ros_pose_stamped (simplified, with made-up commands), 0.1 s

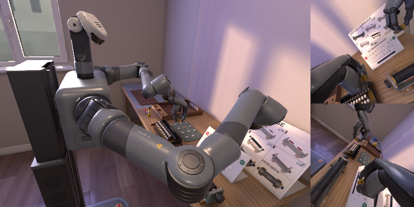R 579 -267 226, 0 -1 -100, 8 100 -1, 14, tips 17 32 123, 25 63 125, 6 62 124, -14 43 56. L 469 -35 228, 0 0 -100, -100 -9 0, 14, tips 17 -31 124, 25 -64 125, 6 -59 124, -14 -43 57. Base. Camera 90 -659 630, 33 85 -41, 94 -34 5
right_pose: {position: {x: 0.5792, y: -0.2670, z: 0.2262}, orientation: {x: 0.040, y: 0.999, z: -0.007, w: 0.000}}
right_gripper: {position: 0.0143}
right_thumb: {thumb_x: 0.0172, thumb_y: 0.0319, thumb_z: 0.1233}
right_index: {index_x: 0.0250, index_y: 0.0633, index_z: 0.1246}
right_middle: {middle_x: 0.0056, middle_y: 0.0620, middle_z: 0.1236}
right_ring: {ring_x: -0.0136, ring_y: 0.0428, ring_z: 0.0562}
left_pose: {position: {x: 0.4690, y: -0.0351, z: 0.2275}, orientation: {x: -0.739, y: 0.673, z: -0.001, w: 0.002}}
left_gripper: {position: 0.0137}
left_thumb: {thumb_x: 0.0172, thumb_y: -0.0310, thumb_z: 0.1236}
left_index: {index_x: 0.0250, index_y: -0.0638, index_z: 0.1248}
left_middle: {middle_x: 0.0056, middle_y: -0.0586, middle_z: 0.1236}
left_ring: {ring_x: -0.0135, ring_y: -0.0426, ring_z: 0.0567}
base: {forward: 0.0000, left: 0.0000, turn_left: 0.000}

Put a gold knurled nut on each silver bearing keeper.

right_pose: {position: {x: 0.5605, y: -0.2903, z: 0.2028}, orientation: {x: -0.034, y: 0.999, z: -0.007, w: 0.000}}
right_gripper: {position: 0.0002}
right_thumb: {thumb_x: 0.0177, thumb_y: 0.0408, thumb_z: 0.1205}
right_index: {index_x: 0.0250, index_y: 0.0579, index_z: 0.1231}
right_middle: {middle_x: 0.0056, middle_y: 0.0588, middle_z: 0.1228}
right_ring: {ring_x: -0.0134, ring_y: 0.0422, ring_z: 0.0566}
left_pose: {position: {x: 0.4686, y: -0.0352, z: 0.2278}, orientation: {x: -0.739, y: 0.673, z: -0.001, w: 0.002}}
left_gripper: {position: 0.0000}
left_thumb: {thumb_x: 0.0182, thumb_y: -0.0384, thumb_z: 0.1220}
left_index: {index_x: 0.0250, index_y: -0.0585, index_z: 0.1235}
left_middle: {middle_x: 0.0056, middle_y: -0.0573, middle_z: 0.1227}
left_ring: {ring_x: -0.0133, ring_y: -0.0422, ring_z: 0.0571}
